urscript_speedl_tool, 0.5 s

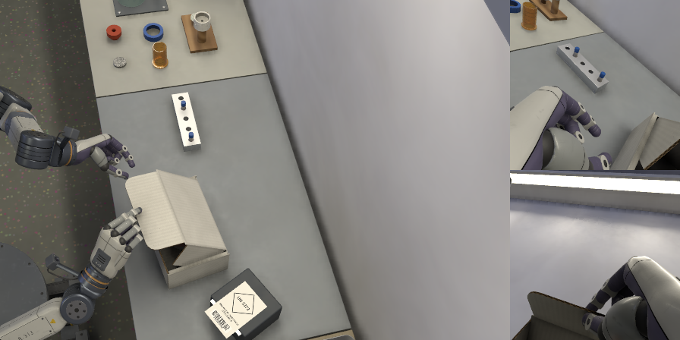R -142 1307 681, 61 6 79, 7 -100 3, 0, tips 15 41 124, 16 53 125, 7 45 63, -10 42 56, -22 41 51. L -185 1386 842, 75 58 -33, -28 -17 -94, 11, tips 15 -29 124, 15 -65 125, 6 -43 74, -10 -40 66, -21 -39 59. Camera 1503, 7 85 52, 100 -8 0

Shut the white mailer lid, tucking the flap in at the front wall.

speedl(in_tool([0.000, 0.000, 0.000, 0.00, 0.00, 0.00]), a=5) # right
rq_move(255) # right
set_thumb([0.000, 0.000, 0.000]) # right
set_index([0.000, 0.000, 0.000]) # right
set_middle([0.000, 0.000, 0.000]) # right
set_ring([0.000, 0.000, 0.000]) # right
set_little([0.000, 0.000, 0.000]) # right
speedl(in_tool([0.020, -0.067, 0.006, -0.79, -0.37, 0.00]), a=5) # left
rq_move(227) # left
set_thumb([0.000, 0.000, 0.000]) # left
set_index([0.000, 0.000, 0.000]) # left
set_middle([0.000, 0.000, 0.000]) # left
set_ring([0.000, 0.000, 0.000]) # left
set_little([0.000, 0.000, 0.000]) # left
